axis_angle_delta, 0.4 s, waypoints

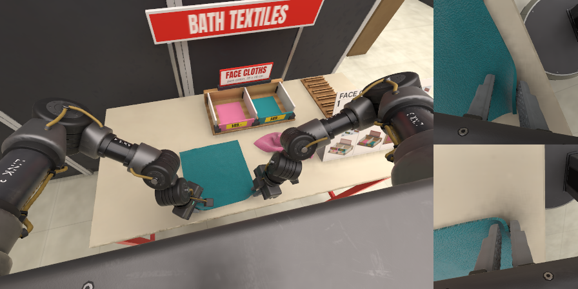R 301 -206 26, -1 26 -97, -100 -3 0, 13. L 295 18 26, 1 -26 -97, -78 60 -17, 30. Base. Head -12 58. Camera 118 -14 720, 52 -11 -85, -21 -98 0

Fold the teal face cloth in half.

right position: 0.0 -0.1 0.4; rotation: -0.37 -0.40 0.84 0.2; gripper: 3.6
left position: 0.0 0.0 0.4; rotation: 0.03 -0.21 -0.98 0.1; gripper: 3.6
base: 0.0 0.0 0.0
